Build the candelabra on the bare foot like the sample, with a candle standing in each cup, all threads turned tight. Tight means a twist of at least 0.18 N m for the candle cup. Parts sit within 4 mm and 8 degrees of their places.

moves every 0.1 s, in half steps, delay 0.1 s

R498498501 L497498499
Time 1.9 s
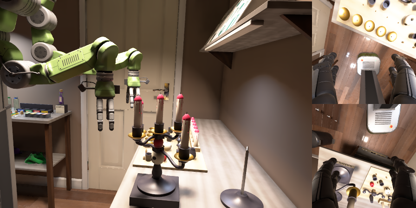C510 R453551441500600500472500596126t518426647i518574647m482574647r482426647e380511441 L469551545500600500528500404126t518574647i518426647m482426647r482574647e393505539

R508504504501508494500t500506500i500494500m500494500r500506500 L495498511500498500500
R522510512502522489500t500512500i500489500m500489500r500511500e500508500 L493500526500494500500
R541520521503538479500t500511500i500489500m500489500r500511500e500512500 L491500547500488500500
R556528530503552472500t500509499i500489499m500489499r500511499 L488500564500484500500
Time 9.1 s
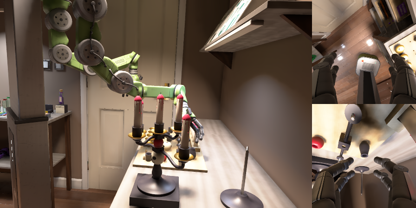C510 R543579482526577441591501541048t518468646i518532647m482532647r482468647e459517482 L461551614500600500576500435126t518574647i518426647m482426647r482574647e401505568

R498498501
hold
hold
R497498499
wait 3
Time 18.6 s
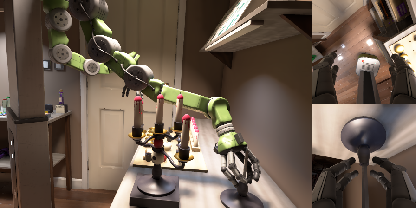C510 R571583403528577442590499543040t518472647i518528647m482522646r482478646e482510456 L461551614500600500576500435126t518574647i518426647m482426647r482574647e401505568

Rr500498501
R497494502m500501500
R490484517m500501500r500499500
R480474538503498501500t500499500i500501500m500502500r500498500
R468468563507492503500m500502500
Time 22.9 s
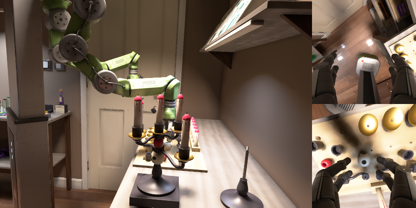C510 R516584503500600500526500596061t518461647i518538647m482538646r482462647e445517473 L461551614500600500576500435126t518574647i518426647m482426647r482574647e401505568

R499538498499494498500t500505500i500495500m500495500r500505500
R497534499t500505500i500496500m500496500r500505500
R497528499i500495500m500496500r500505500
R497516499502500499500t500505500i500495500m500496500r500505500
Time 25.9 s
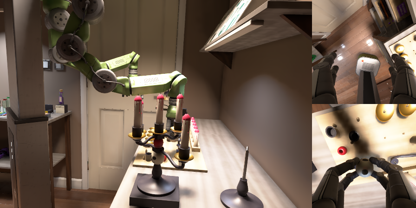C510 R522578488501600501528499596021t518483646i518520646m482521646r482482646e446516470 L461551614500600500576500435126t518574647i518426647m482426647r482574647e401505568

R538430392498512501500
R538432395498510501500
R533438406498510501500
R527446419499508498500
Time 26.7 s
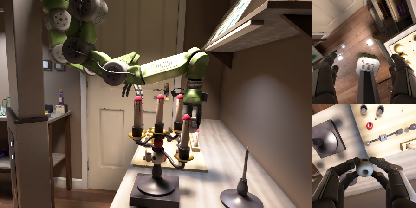C510 R535555451500600500540500592021t519483646i518520646m482521646r482483646e460508463 L461551614500600500576500435126t518574647i518426647m482426647r482574647e401505568

hold
hold
R498498501
hold
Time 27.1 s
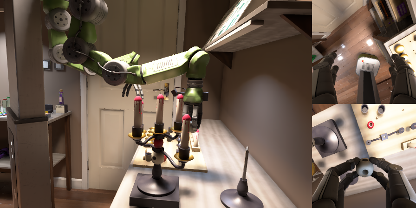C510 R535555451500600500540500592021t519483646i518520646m482521646r482483646e460507462 L461551614500600500576500435126t518574647i518426647m482426647r482574647e401505568

B507497501
B520493502
B532489502
B536488502
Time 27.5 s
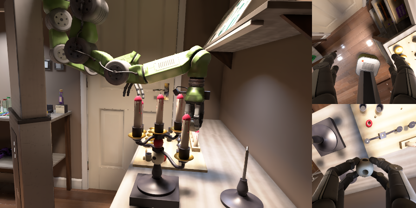C510 R539554453501600500539500592021t519483646i518520646m482521646r482483646e464507464 L464550615501600501576500435126t518574647i518426647m482426647r482574647e404505569

B531490502
B519494502
hold
hold
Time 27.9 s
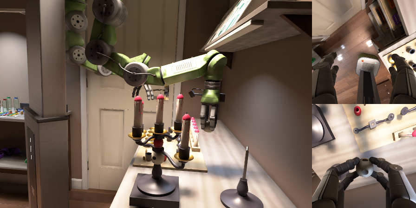C510 R554556460499600499539501592021t519483646i518520646m482521646r482483646e476507469 L478553622499600500577501436126t518574647i518426647m482426647r482574647e416505574

hold
R491494497502502499500
hold
L514508507
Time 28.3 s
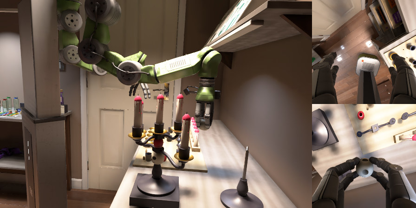C510 R548554457501600500539499592021t519483646i518520646m482521646r482483646e475507469 L472550620501600501577500436126t518574647i518426647m482426647r482574647e415505573

hold
hold
hold
hold
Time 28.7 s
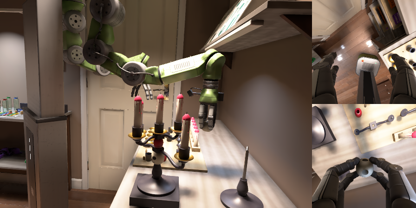C510 R552555459500600500540500592021t519483646i518520646m482521646r482483646e476507469 L476552621499600500577500436126t518574647i518426647m482426647r482574647e416505574

R509492474500502500500
R531494450500504500500
R553494421500504500500 L504502502
R562494403500506500500
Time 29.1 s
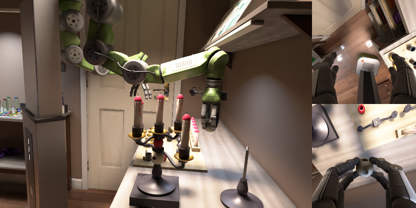C510 R554554451500600500541500591021t519483646i518520646m482521646r482483646e479506467 L474551620500600500577500436126t518574647i518426647m482426647r482574647e415505574

R573486393499510498500
R574480392499512498500
R568476389499514498500
R552476388498514497500
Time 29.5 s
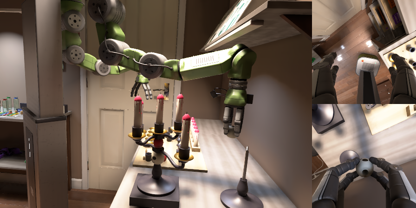C510 R570552430499600501547500588021t519483646i518520646m482521646r482483646e495499457 L475551620500600500577500436126t518574647i518426647m482426647r482574647e415505574

R518480394498514497500
R485484406498512497500
R468490430499508498500
R464494454499504498500i501493498m501494499r501508497
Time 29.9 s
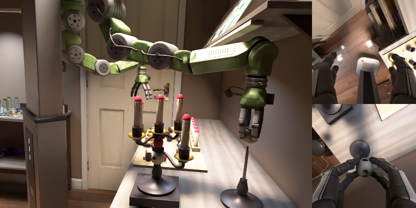C510 R574549412499600501555500584021t519483646i518520646m482521646r482483646e504490445 L475551620500600500577500436126t518574647i518426647m482426647r482574647e415505574

R477496480499502498500
hold
R497496499
hold
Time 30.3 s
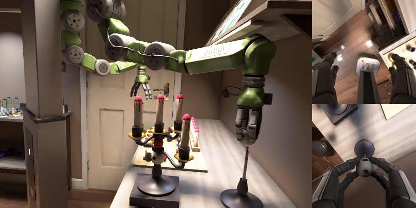C510 R569549405500600500556499583020t519483646i518520646m482521646r482483646e502491442 L475551621500600500577500436126t518574647i518426647m482426647r482574647e415505574

Rt500502500i501495499m501497499r501505499
Ri501495499m501497499r501505499
Ri501495499m501497499r501505499
Ri501495498m501497499r501505498
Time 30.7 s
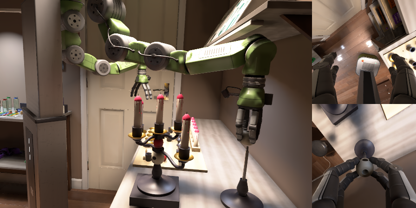C510 R569549405500600500556500583021t519483646i518520646m482521646r482482646e502491442 L475551620500600500577500436126t518574647i518426647m482426647r482574647e415505574

R497498502i501495498m501497499r501505498
Ri501495498m501496499r501505498
Ri501495498m501496499r501505498
Ri501495498m501496499r501505498
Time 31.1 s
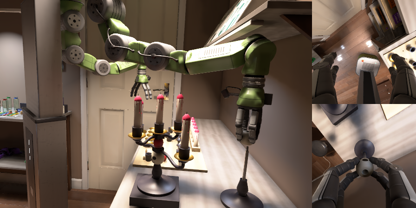C510 R569549405500600500556500583021t519483647i518520646m482521646r482482646e502491443 L475551621500600500577500436126t518574647i518426647m482426647r482574647e415505574

Ri501495498m501497499r501505498
Ri501495499m501497499r501505498
R497496502i501495499m501496499r501505498
Ri501495499m501496499r501505498
Ri502495498m502496499r502505498
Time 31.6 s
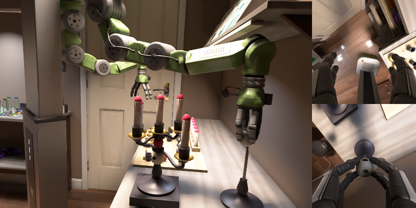C510 R569549406500600500556500583021t519483647i518520646m482521646r482482646e502491443 L475551620500600500577500436126t518574647i518426647m482426647r482574647e415505574

Ri502495499m502496499r502505499
Ri502495499m502496499r502505499
R497498499501500497500t499502499i502495499m502496499r502505499
R498500501502500492500i502495498m502497499r502505498
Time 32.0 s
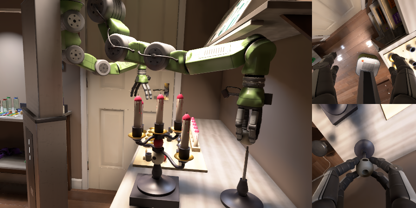C510 R570549406500600500556500583021t519483647i518520646m482521646r482482646e502491443 L475551621500600500577500436126t518574647i518426647m482426647r482574647e415505574

R498500501502500492500i502495498m502497499r502505498
R498500501502500492500i502495498m502496499r502505498
R500500500i502495498m502496499r502505498
R497506499i502495499m502496499r502505499
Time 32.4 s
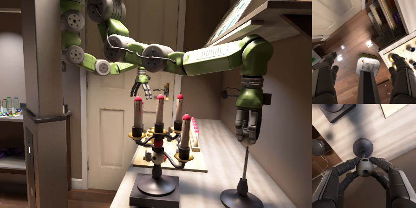C510 R570549406505600501556496583021t518483646i518520646m482521646r482482646e500493443 L475551621500600500577500436126t518574647i518426647m482426647r482574647e415505574

R497508499i502495499m502496499r502505499
R498514501i502495499m502496499r502505499
R498516501i502495498m502496499r502505498
R496518501i502495498m502496499r502505498
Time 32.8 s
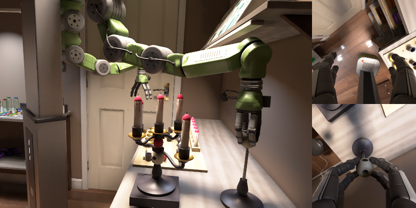C510 R570551406506600501556495583021t518483646i518520646m482521646r482482646e499494443 L475551621500600500577500436126t518574647i518426647m482426647r482574647e415505574

R496526501i502495498m502496499r502505498
R496542501i502495499m502496499r502505498
R497554502i502495499m502496499r502505498
R497562502t500503499i502495499m502495499r502506498
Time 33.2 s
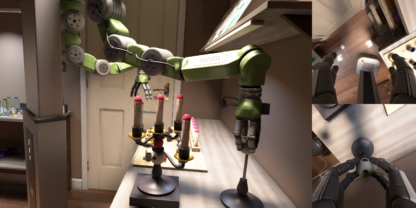C510 R570556406506600502556495583021t518483646i518520646m482521646r482482646e499496443 L475551621500600500577500436126t518574647i518426647m482426647r482574647e415505574

R497564502i502494498m502494498r502506498
R497564502t500504499i502493498m502494498r502507498
R497554502i502493498m502494499r502507498
R496540501i502493498m502494499r502507498
